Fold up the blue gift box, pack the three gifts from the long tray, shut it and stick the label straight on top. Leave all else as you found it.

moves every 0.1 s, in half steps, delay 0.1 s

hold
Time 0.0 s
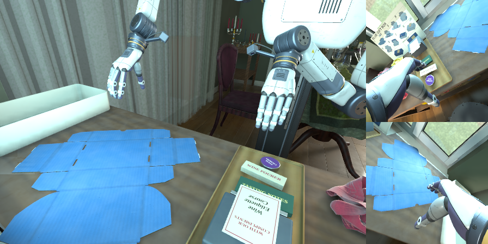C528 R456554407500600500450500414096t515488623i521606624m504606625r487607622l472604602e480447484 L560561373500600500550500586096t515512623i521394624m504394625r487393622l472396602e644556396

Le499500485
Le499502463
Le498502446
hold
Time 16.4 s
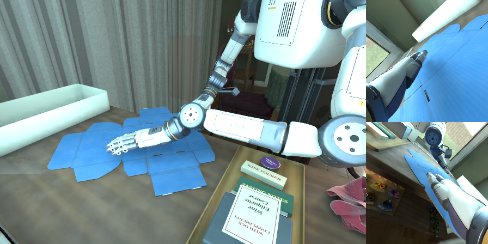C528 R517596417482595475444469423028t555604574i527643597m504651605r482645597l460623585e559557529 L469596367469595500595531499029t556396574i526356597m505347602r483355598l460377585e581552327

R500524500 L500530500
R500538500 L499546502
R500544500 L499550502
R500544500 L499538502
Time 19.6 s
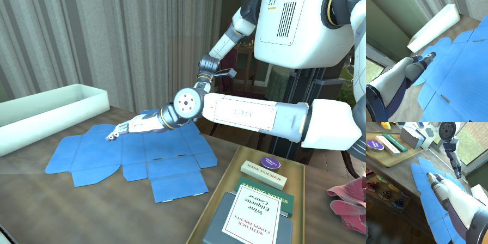C528 R519583411499599484458486410029t555604574i527644596m505653602r483645597l461620589e537551522 L470581361474596505592527473027t576423592i521371611m503392625r484385618l462389595e577535311

Lt445559513i497513506r504532449l506543460
Lt469529500r501505474l505511473
Ri500500499 Lt488512497m500501494l504499490
Ri500500499 Lt494504499r500500498l502499495
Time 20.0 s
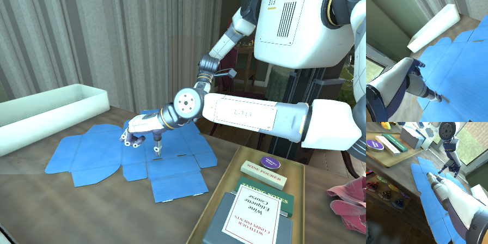C528 R519583411499599484458486410029t555604574i527644597m505653602r483645597l461620588e537551522 L470581361474596505592527473068t521508625i515393623m506456578r490460568l477462565e577535311

Rt511492504i498496504m499493507r500499502 Lt495502499
Rt523467520i493485515m498456523r501476518l500494505
Rt514437538i490472522m500409509r504425519l506460517
Rt480415545i491472520m502404471r507401483l515427499
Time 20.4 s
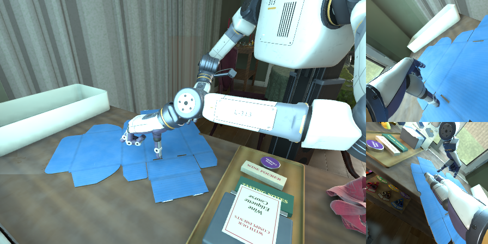C528 R519583411499599484458486410030t566595580i524639602m504641613r483640602l461619590e537551522 L470581361474596505592527473072t515512623i515394624m506456575r490460566l479461560e577535311

Rt442414530i495476513m503437450r506424454l516429469
Rt449442513r504468452l506458458
Rt465470499l505489471
Rt487489497m500499496r500500492l504500491
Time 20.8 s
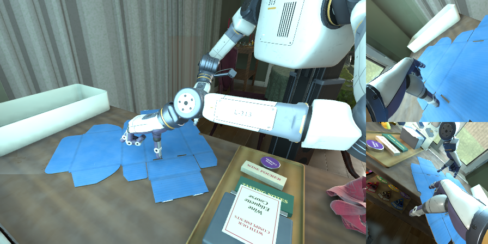C528 R519583411499599484458486410062t529499626i516608623m506544578r490540575l475539572e537551522 L470581361474596505592527473072t515512623i515394624m506456575r490460566l479461560e577535311

Rt493496498r500500497l502500495
Rl502501497
Rt499499500r500500499l501501497
hold
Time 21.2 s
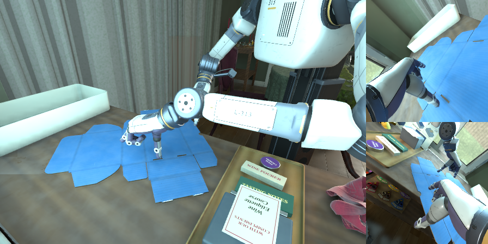C528 R519583411499599484458486410071t515488623i516606623m506543574r490540566l479538561e537551522 L470581361474596505592527473072t515512623i515394624m506456575r490460566l479461560e577535311

R494500498t500515501i499484501 L509502499500504500500t500487502i500510502
R481502495501498498500t500517501i499482498 L524502498499514497500t500485502i500512502e508474477
R469504491503496497500t500513500i500484495 L540504495497524497500t500487501i500513501
R466504490503494497500t500507496i501486483 L544504495497530497500t500493500i500512493
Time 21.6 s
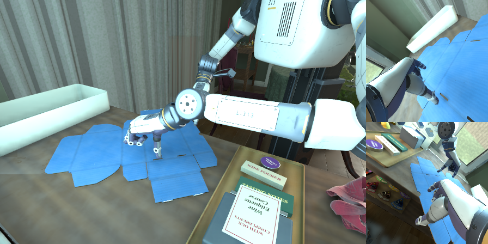C528 R517583411500599485458486410053t515500624i515592624m506543574r490540566l479539560e536551522 L472582361474596506591526469059t515504624i515403625m506456575r490460566l479461560e578533310

R467506490503494497500t501510489i501493489 L548508496498530495500i500511489
R467506490501494496500t501511484 L546504496498530495500i501511483
R466504490504494495500t501509491i500499499 L546504496498530495500t500501497i500503492
R465504491t499508502i501489494m500500498r500500498l500500498 L546504496498530495500t500496493i500503493
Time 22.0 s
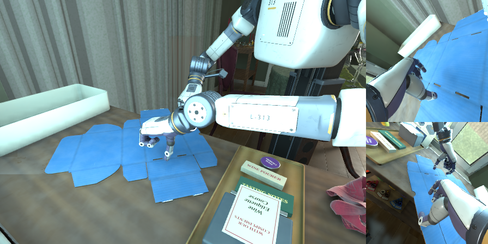C528 R510584409503599487462489408034t516513615i516580611m506543574r490540566l479539560e531549519 L482583361479597509584523450043t515495625i515419614m506456575r490460566l479461560e581524303

R465506491503496497500t499499499i500499497m500501500r500501500l500499500 L548506496498530495500t500490486i500501497
R467506492503496497500t499502497i500498500m500500499r500501500l500500499 L548508496498530495500t501488489i500502499
R466504490503494497500t500497495i499505501m500500501r500500501l500500501 L548506496497530497500t501487499i502509497m500500497r500500498l500500498
R466504490501494496500t500499496 L548506498498530495500t500502501i500500499m500500499r499500500l501500500
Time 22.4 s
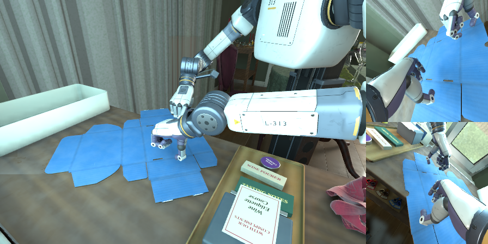C528 R504585407506599489465492407028t516517611i516576608m506544574r490541565l479539559e526547515 L492584360483598510572519434032t516486614i516422608m506456575r490460566l479461560e585519299

R466506490501494496500 L546506498498530495500t500501494i500499499r500500501
R467506490503496497500 L546506498498530495500t500503492i499495501m500500502r500500501l500500501
R467506490503496497500 L546506496497530497500m500500501
R467504490503496497500 L546504496497530497500t500500497
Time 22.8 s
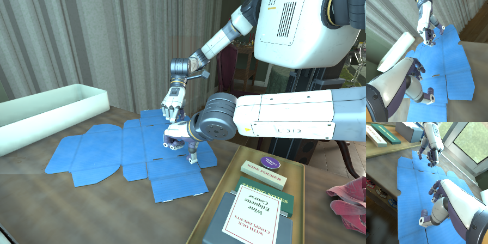C528 R497586405509599492468495405030t516516607i516578608m506544574r490540566l478539560e521546511 L501585360489599511558516420030t516484610i516423607m506456574r490460566l479461560e588518298

R467506492503494497500 L546506496498528495500
R467504490503494497500 L546506496498528495500e508490495
R466506490503494497500 L546506496498530495500
R466504490503496497500 L546506498497528497500
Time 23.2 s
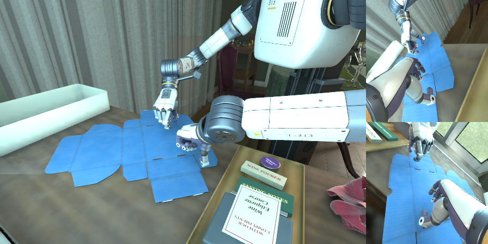C528 R490587403512599494472498404030t516516607i516578608m506544574r490540566l478539560e517544507 L511586359494599511541513410030t516484607i516422607m506456574r490460566l478461560e591517297

R473514492501496496500 L537506499497522497500
R484526496 L520502499499512497500
R496540501
R502544501
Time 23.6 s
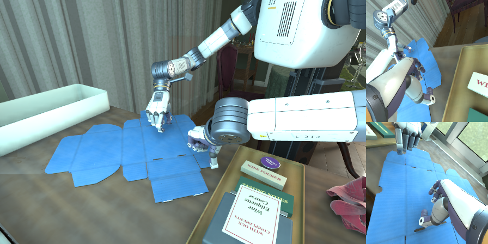C528 R485590401514599496474500403030t516516607i516578608m506544574r490540566l478539560e515543502 L519587359497599510526511404030t516484607i516422607m506456574r490460566l478461560e593516296

R500536500e505506498
R502526501
hold
Rt499499501
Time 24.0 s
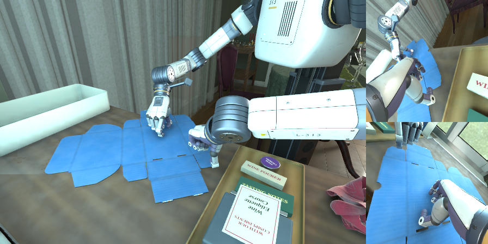C528 R485594402513599496474499403029t516516607i516578608m506544574r490540566l478539560e516544502 L519587359497599510526511404030t516484607i516422607m506456574r490460566l478461560e592516296

hold
hold
Rt498499501
L495502496
Rt498498501 L493504495
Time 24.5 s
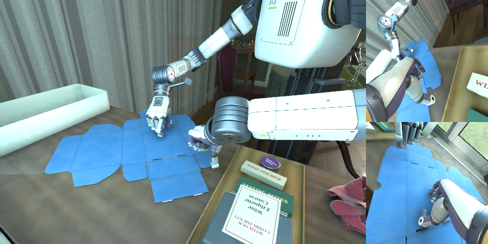C528 R485594402513599496474500403029t517516607i516578608m506544574r490540566l478539560e515543502 L519587359497599510526511404030t516484607i516422607m506456574r490460566l478461560e592516296

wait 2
R502526501
Rt498499501
hold
L496514499
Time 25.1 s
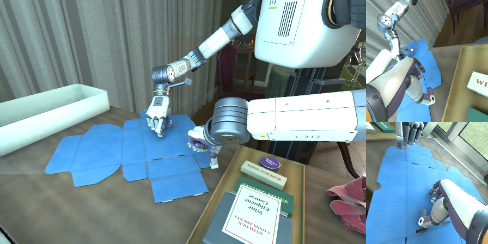C528 R485594401513599496474500403030t516515607i516578608m506544574r490540566l478539560e515543501 L518587358497599510526511404030t516484607i516422607m506456574r490460566l478461560e592517296

Rt497499501 L496528499
L498536499
L498534499
Rt497499500 L495524507
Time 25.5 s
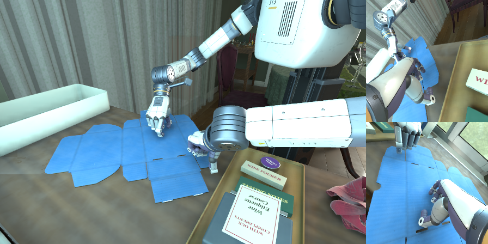C528 R485594401513599497474500403030t516515607i516578608m506544574r490540566l478539560e515543501 L519592358497599511526511404030t516484607i516422607m506456574r490460566l478461560e592518297

L492510516
Rt497500500 L491504518
L493504512
L495504509t499499500
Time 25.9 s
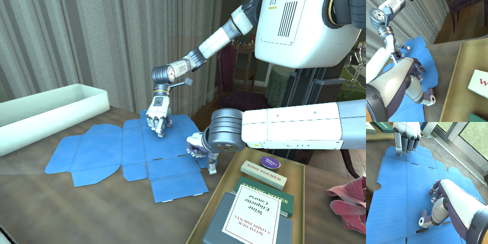C528 R485594401513599497474500403030t515515607i516578608m506544574r490540566l478539560e515543501 L518594360497599510527510404031t517485607i516422607m506456574r490460566l478461560e590520298

L495502507
L495498507
L495492507t498498499
L495482509t498497499
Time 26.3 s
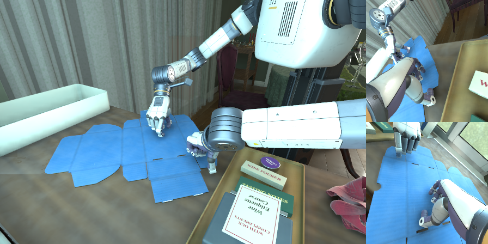C528 R485594401513599497474500403030t515515607i516578608m506544574r490540566l478539560e515544501 L518593361497599510526510404032t516487608i516422607m506456574r490460566l478461560e590520298

Rt499500501 L494474511t498496498
L493468514
L491466518
R501526503498500499500 L489464526t499495497
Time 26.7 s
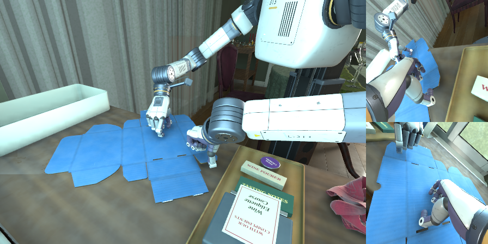C528 R485594401513599497474500403030t516515607i516578608m506544574r490540566l478539560e515543501 L518588362497599510527510404033t516487608i516422607m506456574r490460566l478461560e590518298

L488466534e481486499
L485470541t498494497
L485478548
L483488551
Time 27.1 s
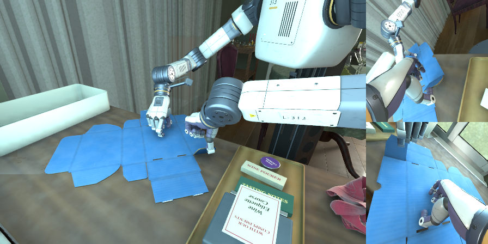C528 R485594401513599497474500403030t516516607i516578608m506544574r490540566l478539560e516544502 L516580367497599510527510404029t516483606i516422607m506456574r490460566l478461560e588515297

L483498551t498499499
L481508551t498501500
L482514549t499503501
L481522546t499504501
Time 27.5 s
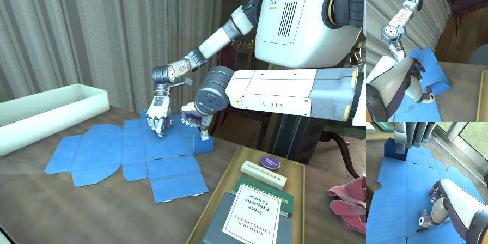C528 R485594402513599496474500403029t516516607i516578608m506544574r490540566l478539560e516544502 L513577378497599510526510404025t515479605i516422607m506456574r490460566l478461560e582517299

L484530545t499505501
L485534541t500504501
L488536534500500500500t500504501
L490540526
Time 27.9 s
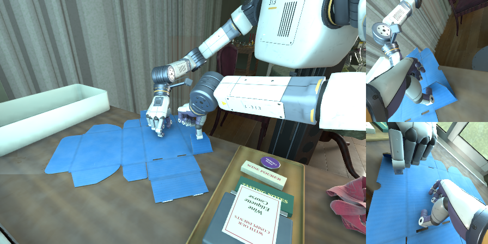C528 R485594401513599497474500403030t516516607i516578608m506544574r490540566l478539560e516544502 L511583386497599510526511404030t514484607i516422607m506456574r490460566l478461560e575521304

Rt498499501 L493540519t501502500
L494536511
L493530506t501500500
L495524502e493504506
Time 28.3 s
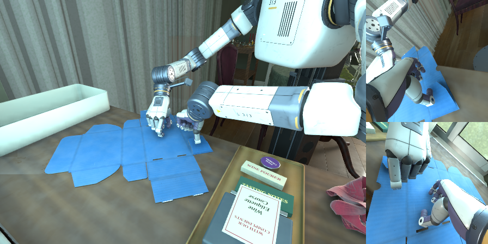C528 R485594401513599497474500403030t516516607i516578608m506544574r490540566l478539560e516544502 L510590390497599510526510404032t515486607i516422607m506456574r490460566l478461560e573526308

Rt498498501 L496518501
L497516501t501499499
Rt498498501 L497512501
L497490501
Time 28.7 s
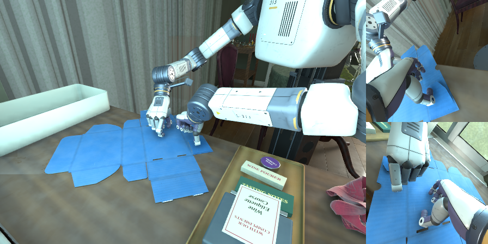C528 R485594401513599497474500403030t515515607i516578608m506544574r490540566l478539560e516544501 L510591390497600509527510404031t516485607i516422607m506456574r490460566l478461560e572525308

L496462501
L485430488
L471420468
L450440444t499500500
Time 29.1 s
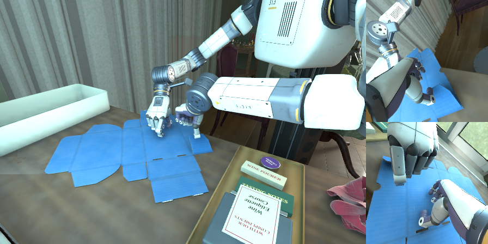C528 R485593401513599497474500403030t516515607i516578608m506544574r490540566l478539560e515544501 L507579388497599510526510404030t516484607i516422607m506456574r490460566l478461560e572521306

Rt498499500 L432472424
L423504412
L422524412e478502513
L423534412e472506519
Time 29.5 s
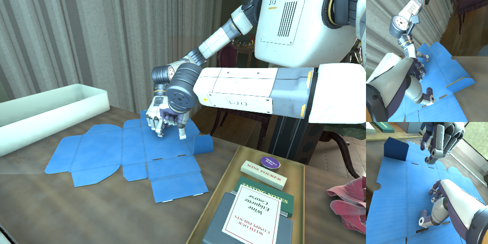C528 R485594401513599497474500403030t516515607i516578608m506544574r490540566l478539560e515544501 L496577374497599510526511404030t516484607i516422607m506456574r490460566l478461560e571519305

L422536412e464508527
Rt498500501 L423536412e457510535
L423538412
L434534425
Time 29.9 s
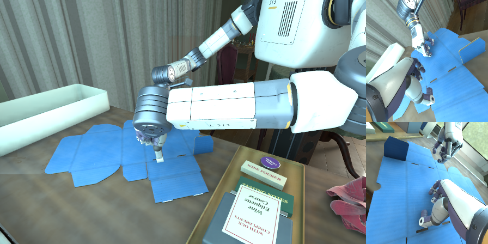C528 R485594401513599497474500403030t516515607i516578608m506544574r490540566l478539560e516543501 L481583356498599511526511404030t516484607i516422607m506456574r490460566l478461560e564520311

L447528440
L467518462
hold
hold
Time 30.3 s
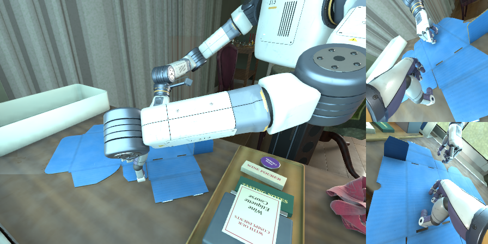C528 R485594401513599497474500403030t516516607i516578608m506544574r490540566l478539560e516543502 L473587346497599511526511404030t516484607i516422607m506456574r490460566l478461560e554522319

L496504499
hold
Rt498499501
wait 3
Rt497499501 L496506499
hold
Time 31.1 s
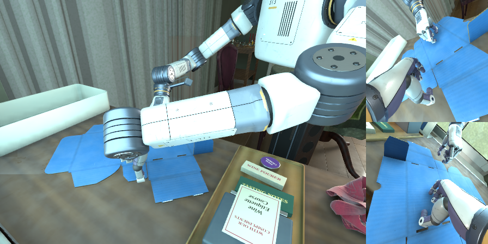C528 R485594401513599497474500403030t516516607i516578608m506544574r490540566l478539560e516543502 L473587346497599510526510404030t516484607i516422607m506456574r490460566l478461560e554522319

hold
hold
L496516499
Rt497498501 L496530499
L496538499
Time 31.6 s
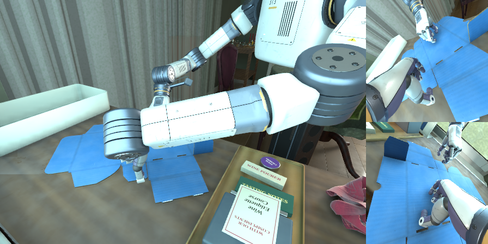C528 R485594401513599497474500403030t516516607i516578608m506544574r490540566l478539560e516543502 L473588346497599510526510404030t516484607i516422607m506456574r490460566l478461560e554522320

L496534499
L495522509
L492510516
L493506519
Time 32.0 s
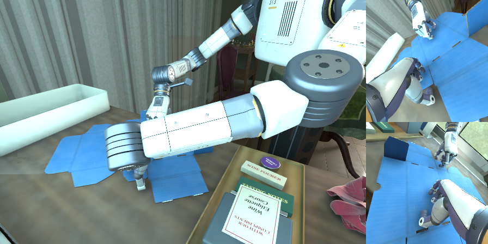C528 R485593401513599497474500403030t516515607i516578608m506544574r490540566l478539560e516543501 L472594346497599510526510404030t516484607i516422607m506456574r490460566l478461560e553524323

Rt497499501 L493506512
hold
L495504507t501499500
L495500507
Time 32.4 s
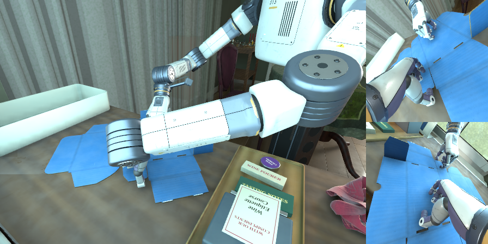C528 R485593401513599497474500403031t515515607i516578608m506544574r490540566l478539560e516543501 L472594348497600509527510404032t515486607i516422607m506456574r490460566l478461560e552524323

Rt498500501 L495492507t501498499
L495484509
L494474511t501497499
L493470514t500496498e501482485
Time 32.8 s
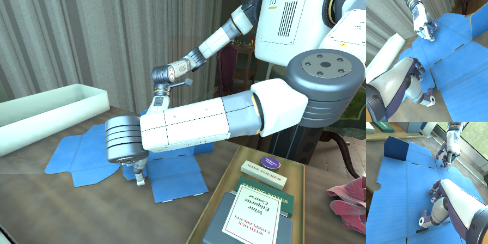C528 R485594401513599497474500403030t516515607i516578608m506544574r490540566l478539560e516543501 L472591348497600510526510404032t516487608i516422607m506456574r490460566l478461560e553524322

L492466521
L490466528
L490468534t500496498
L487474542t500496498
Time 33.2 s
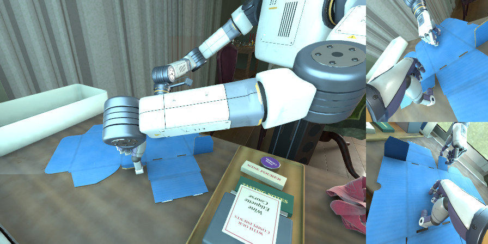C528 R485594401513599497474500403030t515515607i516578608m506544574r490540566l478539560e515544502 L471584351497599510527510404030t516485607i516422607m506456574r490460566l478461560e553520319

L485480546
L484488550t500498499
L485498552
L483506551t500501500
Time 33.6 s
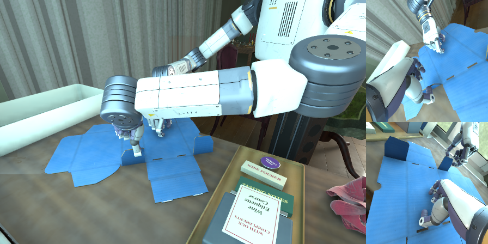C528 R485594401513599497474500403030t515516607i516578608m506544574r490540566l478539560e516544502 L469578360497600509526510404027t516481606i516422607m506456574r490460566l478461560e551519320

L484508550t500502500
Rt497499501 L485516546t500502501
L485524546t500502500e481506527
L486534539t500502500
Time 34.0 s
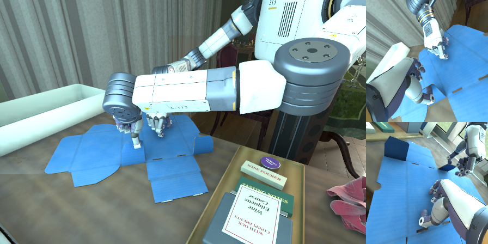C528 R485594401513599497474500403030t516516607i516578608m506544574r490540566l478539560e515544502 L466580370497599510526510404029t516483607i516422607m506456574r490460566l478461560e548520325

L486538533
L489542524t499502500
L491540518
L494536511
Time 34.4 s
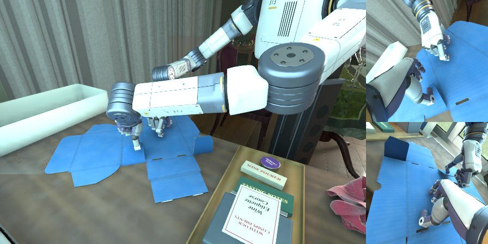C528 R485594401513599497474500403030t516516607i516578608m506544574r490540566l478539560e516544502 L464587376497599510526510404030t516485607i516422607m506456574r490460566l478461560e545523331

L495532507
L495524502
L496518501
hold
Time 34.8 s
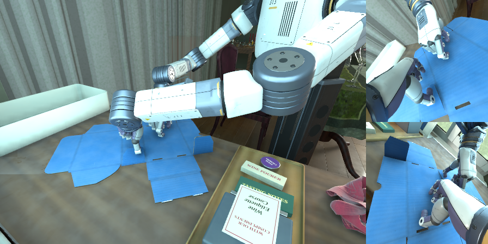C528 R485594401513599497474500403030t515516607i516578608m506544574r490540566l478539560e516544501 L464591378497599510526510404031t516485607i516422607m506456574r490460566l478461560e544525334

L496514501
L497494501
L498468499
L501434492e508466460
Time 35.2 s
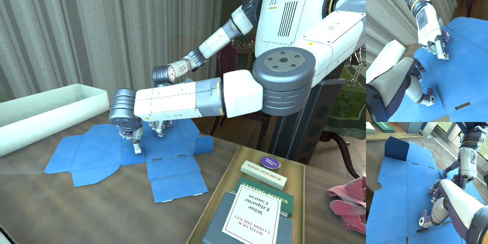C528 R485594401513599497474500403030t515516607i516578608m506544574r490540566l478539560e516544502 L464590378497600509526510404031t516485607i516422607m506456574r490460566l478461560e544525334

L510414478
Rt497498502 L526422458t500499500
L542442439
L554476422
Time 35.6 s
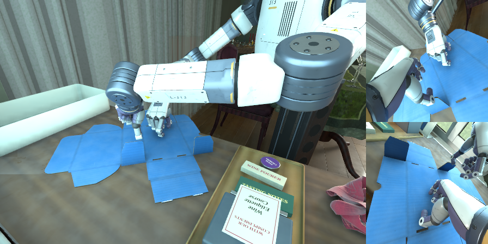C528 R485594401513599496474500403030t516516607i516578608m506544574r490540566l478539560e516544502 L468574373497599510526510404030t516485607i516422607m506456574r490460566l478461560e548518324

L558506417e564496436
L559530415e565502445
L558540417
L557546419
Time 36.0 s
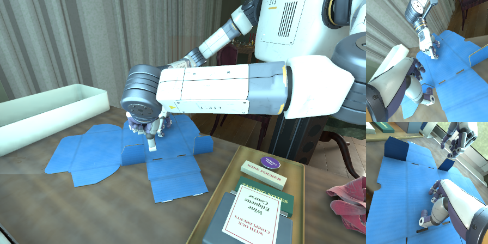C528 R485593401513599497474500403030t515515607i516578608m506544574r490540566l478539560e515544501 L480575357497599510526510404030t515484607i516422607m506456574r490460566l478461560e561517311

L558544417
L557544419
L554542422
Rt498499502 L546536434e542498479
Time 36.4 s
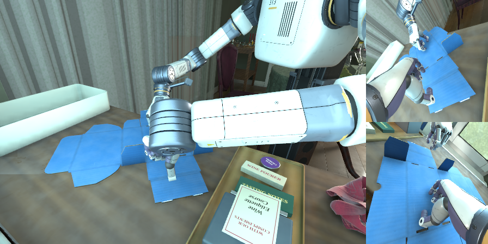C528 R485593401513599497474500403030t515515607i516578608m506544574r490540566l478539560e515544501 L493583341497599510526511404030t515484607i516422607m506456574r490460566l478461560e574519304

L536530447
L517518470
hold
hold
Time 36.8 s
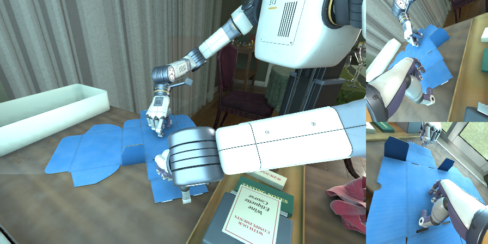C528 R485593401513599497474500403030t516515607i516578608m506544574r490540566l478539560e515544502 L500587332497599510526511404030t515484607i516422607m506456574r490460566l478461560e581519301

hold
hold
Rt497499502 L496516499
L496530499
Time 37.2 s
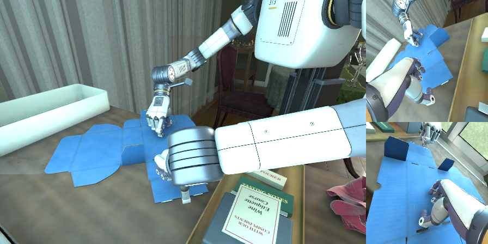C528 R485594401513599497474500403030t516515607i516578608m506544574r490540566l478539560e515544502 L500588332497599510526510404030t515484607i516422607m506456574r490460566l478461560e580519301

L496536499
L496534501
L495524507
L493512514
